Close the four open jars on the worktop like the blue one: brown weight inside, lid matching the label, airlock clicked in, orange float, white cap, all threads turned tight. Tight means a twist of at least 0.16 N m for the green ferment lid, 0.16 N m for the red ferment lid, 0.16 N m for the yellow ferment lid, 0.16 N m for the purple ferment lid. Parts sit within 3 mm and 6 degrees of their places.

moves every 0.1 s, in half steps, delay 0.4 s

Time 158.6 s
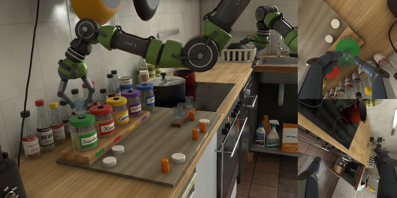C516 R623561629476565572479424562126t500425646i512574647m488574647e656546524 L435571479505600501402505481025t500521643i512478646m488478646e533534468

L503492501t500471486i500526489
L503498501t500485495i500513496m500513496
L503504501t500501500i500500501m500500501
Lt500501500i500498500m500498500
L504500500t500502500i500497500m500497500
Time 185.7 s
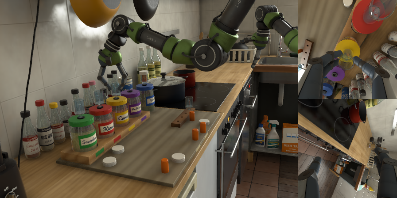C516 R623561629476565572479424562126t500425646i512574647m488574647e656546524 L459570529506600500400506506026t500522643i512479647m488478646e545537484

L504470498t500506500i500492499m500494499
L511440504t500508501i500493500m500495500
L526418512
L559426530499500503500t500502501
L590452545499498503500
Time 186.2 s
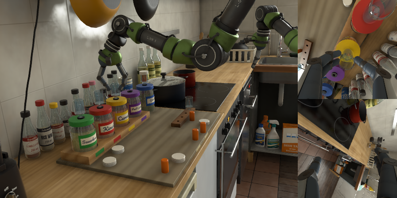C516 R623561629476565572479424562126t500425646i512574647m488574647e656546524 L459569529505600500400505506036t500527643i512474646m488473646e544537484

L616488557t500499501
L625510562
L628528563501498502500
L625536562
L622544561
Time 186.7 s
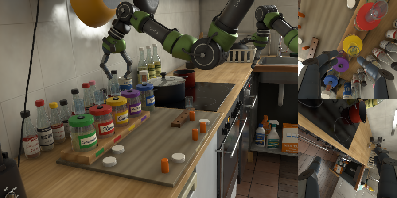C516 R623561629476565572479424562126t500425646i512574647m488574647e656546524 L470558535504600500400504505045t500532645i512470647m488470646e548538486

L622546561
L622550561500498500500
L622552561501498502500
L620554560
L619556558
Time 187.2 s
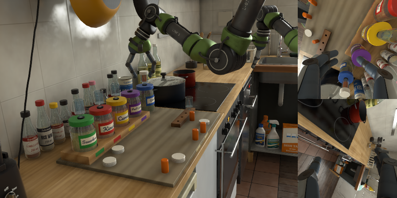C516 R623561629476565572479424562126t500425646i512574647m488574647e656546524 L492564546503600500400503504044t500532646i512470647m488470646e561543486

L617558559501498502500
L616562557
L614564557
L606562551
L586554541501500502500
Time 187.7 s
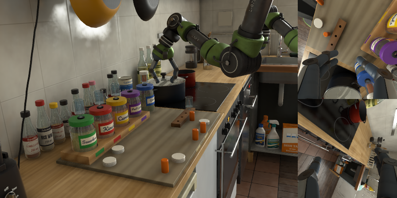C516 R623561629476565572479424562126t500425646i512574647m488574647e656546524 L515574558502600500400502503044t500531646i512470647m488470646e571545485

L560542529
L536526516
hold
hold
hold
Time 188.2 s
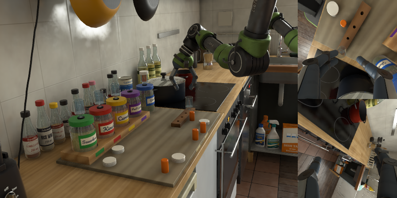C516 R623562629476565572479424562126t500425646i512574647m488574647e656546524 L535586569500600500400500502044t500531646i512470647m488470646e577545487

hold
hold
hold
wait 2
L498508496500498500500
L498522496
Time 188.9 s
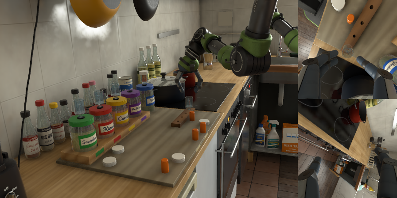C516 R623561629476565572479424562126t500425646i512574647m488574647e656546524 L538589570500600500400500502044t500531646i512470647m488470646e577545487

L498544496
L498560496
L499560498
L501550497
L501532497
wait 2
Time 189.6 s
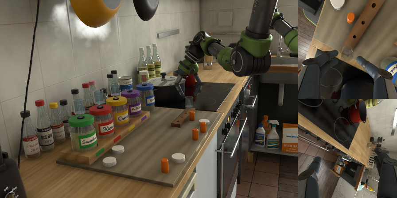C516 R623562629476565572479424562126t500425646i512574647m488574647e656546524 L538595570500600500400500501044t500531646i512470647m488470646e577545486

hold
hold
Lt500496500i500504500m500504500
Lt500495500i500505500m500505500
Lt500495500i500505500
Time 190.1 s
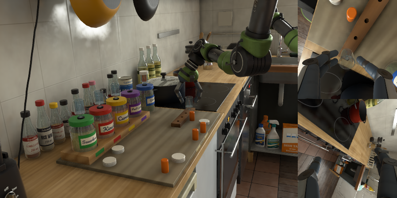C516 R623561629476565572479424562126t500425646i512574647m488574647e656546524 L537601570500600500400500501044t500531646i512470647m488470646e577545486

Lt500495500i500505500m500505500
Lt500495500i500505500m500505500
Lt500495500i500505500m500505500
Lt500499500i500505500m500499500
Lt500495498i500504499m500504499
Lt500486495i500510497m500511497
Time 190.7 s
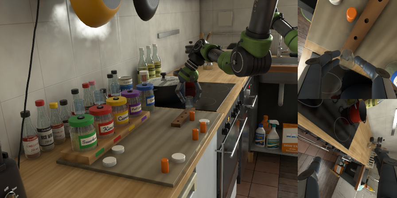C516 R623562629476565572479424562126t500425646i512574647m488574647e656546524 L537601570500600500400500501030t500524646i512477647m488476647e577545486

Lt500482493i500512495m500514495
Lm500513496
Li500513496m500514496
L501496497
L501484497
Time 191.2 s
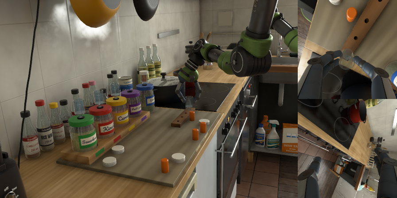C516 R623562629476565572479424562126t500425646i512574647m488574647e656546524 L537601570500600500400500501027t500522645i512479647m488477646e577545486

L496466495
L473444491
L445424487
L417414480499500498500
L399410475
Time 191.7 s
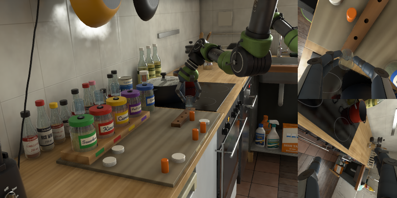C516 R623562629476565572479424562126t500425646i512574647m488574647e656546524 L537599570500600500400500501026t500522644i512478647m488477646e577545486

L390414470
L385416468
L382420468500502500500
L381422468
L379426469499502498500
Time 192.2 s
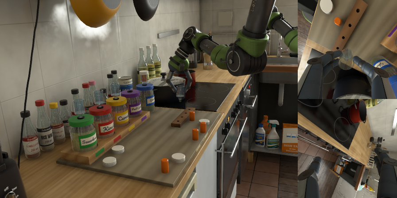C516 R623562629476565572479424562126t500425646i512574647m488574647e656546524 L521582566501600500400501501026t500522644i512478647m488477646e572544488

L376428468
L374434467
L371440466
L371456466500500500500
L378474467502502499500
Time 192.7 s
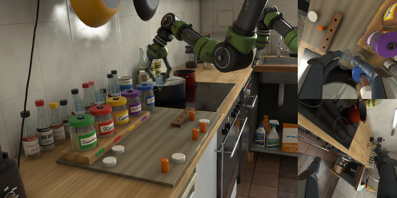C516 R623561629476565572479424562126t500425646i512574647m488574647e656546524 L497568561502600500400502502026t500522644i512478647m488477646e562540493

L407498473t500485495i500513495
L440516482
L471518490500500500500t500484495i500514495m500515495
L488512494
hold
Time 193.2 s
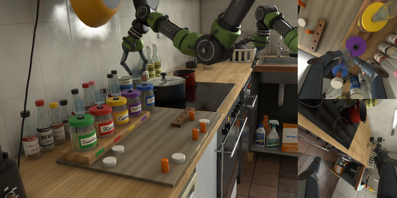C516 R623561629476565572479424562126t500425646i512574647m488574647e656546524 L476562555504600500400504503026t500522645i512478646m488477646e548534496

hold
hold
hold
hold
hold
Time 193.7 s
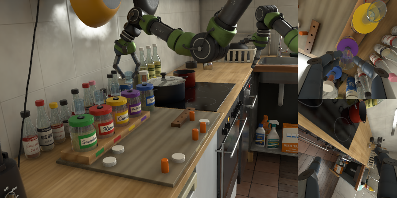C516 R623561629476565572479424562126t500425646i512574647m488574647e656546524 L472564554504600500400504503026t500522645i512479646m488477646e546533496

hold
L502508499
L502516499
L501526497502500499500
L501526497
L501520497
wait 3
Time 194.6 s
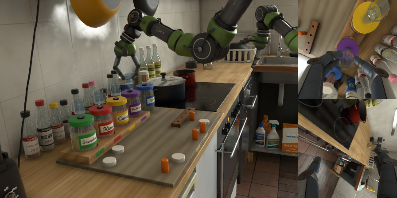C516 R623561629476565572479424562126t500425646i512574647m488574647e656546524 L472567554504600500400504503026t500522645i512479646m488477646e547534495

hold
Lt500477491i500519493m500521493
Lt500475490i500520493m500522492
Li500521492
L502500499t500475489
L504510498
L503520496
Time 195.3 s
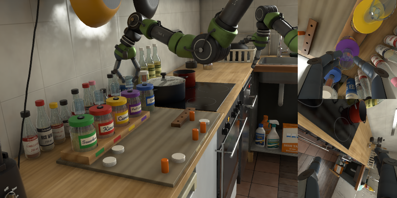C516 R623561629476565572479424562126t500425646i512574647m488574647e656546524 L472569554504600500400504503026t500522645i512479646m488478646e547534495

L503526496
L503528496
L505534496t500473488i500523491m500525490
L505538496t500470485i500526489m500528488
L505538496t500467483i500526489m500527489
hold
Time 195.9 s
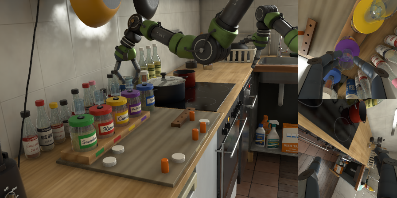C516 R624561629476565572479424562126t500425646i512574647m488574647e656546524 L472570554503600501400503503025t500521644i512479646m488477646e547534495

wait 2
L503510496
L503490496
L502486499
hold
L504488498
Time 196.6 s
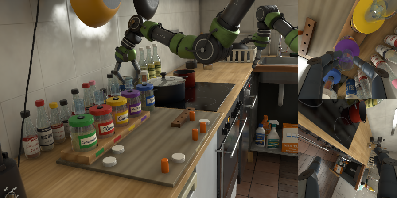C516 R624561629476565572479424562126t500425646i512574647m488574647e656546524 L472571554503600501400503503025t500521644i512479645m488478645e547534495

hold
hold
hold
Lt500470485i500526489m500527489
L500498500t500485494i500513496m500514496
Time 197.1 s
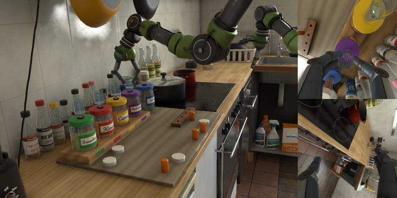C516 R623561629476565572479424562126t500425646i512574647m488574647e656546524 L472570554504600500400504503025t500520644i512479646m488477646e547534495

L502504499t500501500i500500501m500500501
Lt500501500i500499500m500499500
L503500496t500502500i500497500m500497500
L504488498t500502499i500496499m500496499
L502470499t500506501i500493500m500494500
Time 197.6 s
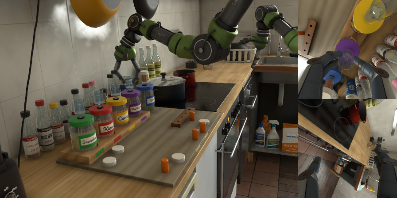C516 R623561629476565572479424562126t500425646i512574647m488574647e656546524 L471570554504600500400504503028t500523644i512478647m488476647e547534495

L502454499t500507501
L502450499t500506501
L501460497t500503501m500499500
Li500499500
hold
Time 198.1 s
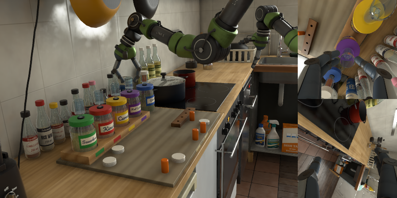C516 R623561629476565572479424562126t500425646i512574647m488574647e656546524 L472567554504600500400504503040t500529645i512472646m488471647e547534495

hold
hold
L514490491500496500500t500496500i500504500m500504500
L529482482501490502500t500495500i500505500m500505500
L560486463499482503500t500495500i500505500m500505500
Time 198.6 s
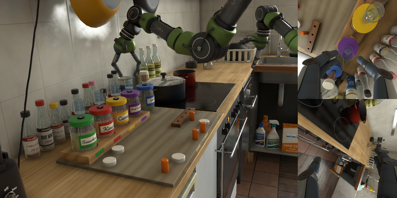C516 R623561629476565572479424562126t500425646i512574647m488574647e656546524 L472562554504600500400504503044t500532646i512470647m488470647e546533496

L591498445499476503500t500499500i500501500m500501500
L613516430498472501500t500490497i500507498m500507498
L625530423500472500500t500497500i500502500m500503500
L628542419500472500500t500491498i500507499m500507499
L628550419498474501500t500502501i500499501m500499501
L628554419498474501500
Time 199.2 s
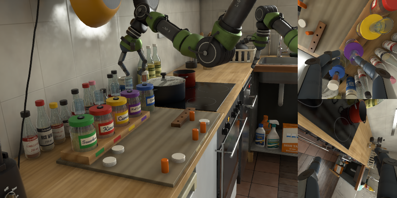C516 R623561629476565572479424562126t500425646i512574647m488574647e656546524 L483561548502600501400503492032t500525645i512476646m488475646e554539491

L627558422498476501500
L625560423498476501500
L625562423498476501500
L622566422498476501500
L620570422498476501500
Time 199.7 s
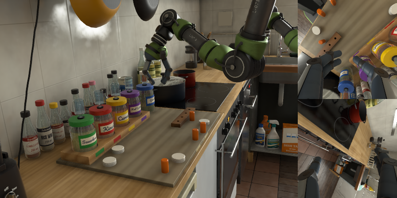C516 R623561629476565572479424562126t500425646i512574647m488574647e656546524 L510572531501600501404501473029t500523645i512477646m488477647e573548474

L616574427498474501500
L607576431500474500500
L585568446500476500500
L559556461499482498500
L533538477499488498500
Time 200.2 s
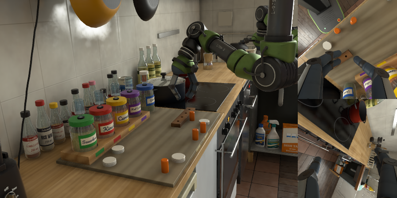C516 R623561629476565572479424562126t500425646i512574647m488574647e656546524 L533585517500600500410500457029t500524645i512477646m488477647e588549453

hold
hold
hold
hold
hold
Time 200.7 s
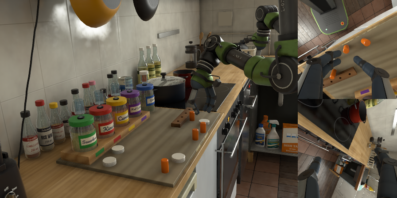C516 R623561629476565572479424562126t500425646i512574647m488574647e656546524 L542594511500600500414500448029t500524645i512477646m488477647e592548442

L500508500
L501522502
L501544502
L502560504
L501560502
L500550500
L500532500501500502500
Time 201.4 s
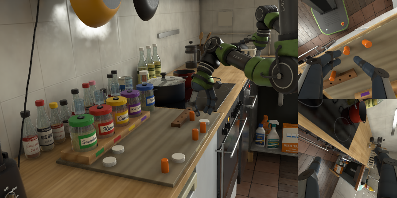C516 R623561629476565572479424562126t500425646i512574647m488574647e656546524 L542597511500600500414500448029t500524645i512477646m488477647e592548442

L501516497
hold
hold
hold
Lt500496500i500504500m500504500
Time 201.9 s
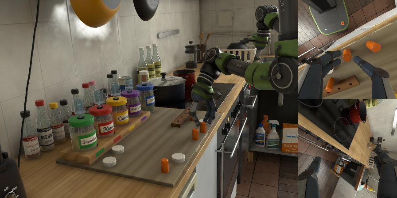C516 R623561629476565572479424562126t500425646i512574647m488574647e656546524 L542606512500600500414500448029t500524645i512477646m488477647e592548442

Li500505500m500505500
Lt500495500i500505500m500505500
Lt500496500i500505500m500505500
Lt500496500i500505500m500505500
Lt500496500i500505500m500505500
Lt500501500i500505500m500505500
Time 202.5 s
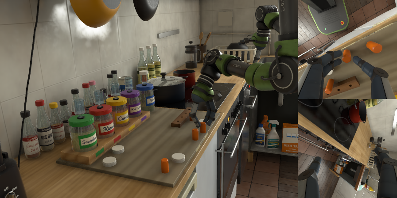C516 R623561629476565572479424562126t500425646i512574647m488574647e656546524 L542606511500600500414500448022t500520645i512481647m488481647e592548441

Lt500498499i500501499m500502499
Lt500494497i500503498m500503498
Lt500490497i500504498m500504498
Lt500491497i500505498m500506498
Li500506498
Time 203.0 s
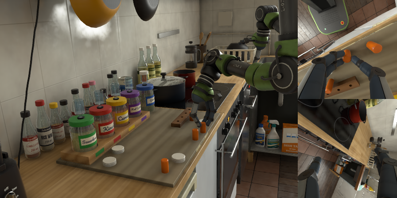C516 R623561629476565572479424562126t500425646i512574647m488574647e656546524 L542606511500600500414500448015t500518645i512486647m488486647e592548441

L500498500
L492488497
L477474493
L448454483
L417438475
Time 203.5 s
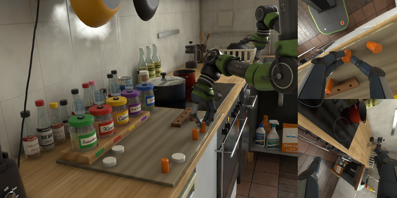C516 R623561629476565572479424562126t500425646i512574647m488574647e656546524 L542606511500600500414500448013t500515645i512486646m488485647e592548441

L393426467
L380420462500500500500
L375420460
L374420458
L372422459
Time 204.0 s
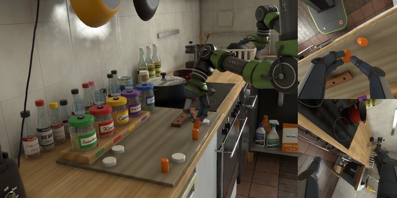C516 R623561629476565572479424562126t500425646i512574647m488574647e656546524 L532598508500600500414500448013t500515645i512486646m488485647e593548445

L371422458
L371422458
L371422458500502500500
L371424458
L368426457
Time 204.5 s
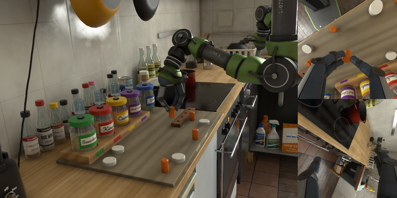C516 R623561629476565572479424562126t500425646i512574647m488574647e656546524 L505581500501600501414501448013t500515645i512486646m488485647e586550457

L368426457
L368428457
L368428457
L367432457
L367434457
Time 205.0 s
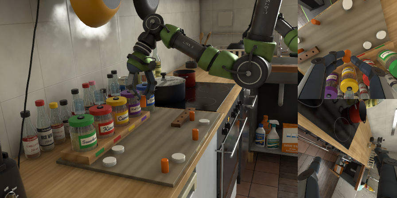C516 R623561629476565572479424562126t500425646i512574647m488574647e656546524 L479567492502600501414502449013t500515645i512486646m488485647e567548467

L365440458
L365448458500500500500
L371462458
L397484465
L428504475
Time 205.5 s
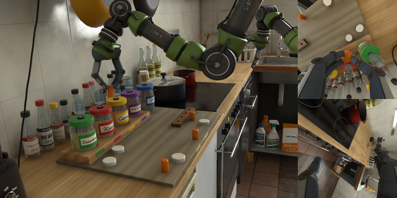C516 R623561629476565572479424562126t500425646i512574647m488574647e656546524 L456556485502600501414502449013t500515645i512486646m488485647e544539471

L463512487
hold
Lt500494498m500507497
hold
hold
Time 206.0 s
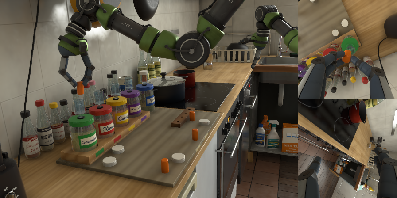C516 R623561629476565572479424562126t500425646i512574647m488574647e656546524 L436553479502600501414502449013t500515645i512486646m488485647e528530471

hold
hold
L502498499
hold
hold
hold
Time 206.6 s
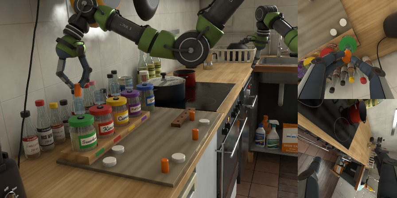C516 R623561629476565572479424562126t500425646i512574647m488574647e656546524 L435554479502600501414502449013t500516645i512486646m488486646e528530471

hold
L503498501
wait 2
L504504498503502496500
L501512497505502493500
L500530496505500491500
L501546497505500491500
L501548497
L504540498
hold
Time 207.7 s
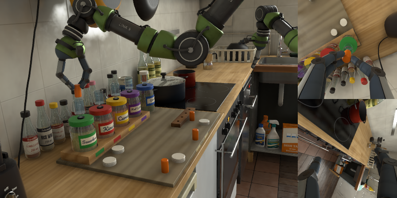C516 R623561629476565572479424562126t500425646i512574647m488574647e656546524 L435555479504600502414505450013t500516645i512486646m488486646e527529470

L504510498
hold
hold
hold
Lt500495498i500505498m500505498
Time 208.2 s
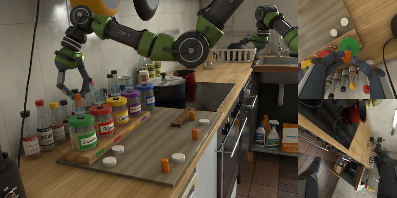C516 R623561629476565572479424562126t500425646i512574647m488574647e656546524 L435563478507600504414508450013t500516645i512486646m488486646e528530470

L503498501t500498500i500502500m500502500
Lt500501500i500499500m500499500
Lt500502500i500498500m500498500
Lt500503500i500496500m500497500
Lt500504500i500496500m500496500
Lt500505500i500494500m500494500
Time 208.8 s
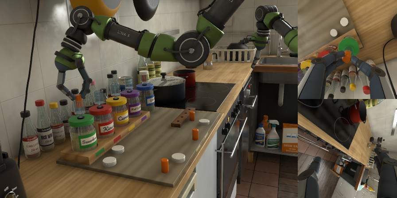C516 R623561629476565572479424562126t500425646i512574647m488574647e656546524 L435563478507600504414508450015t500517645i512485647m488485647e528530470

hold
Lt500503500
hold
L504496498
L509488496
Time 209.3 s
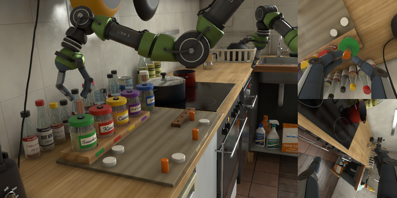C516 R623561629476565572479424562126t500425646i512574647m488574647e656546524 L435563478507600504414508450026t500522645i512479647m488479647e528530470

L522480490
L551486473499498503500
L582500458
L608520444497498504500
L621534438
L625544436497498504500
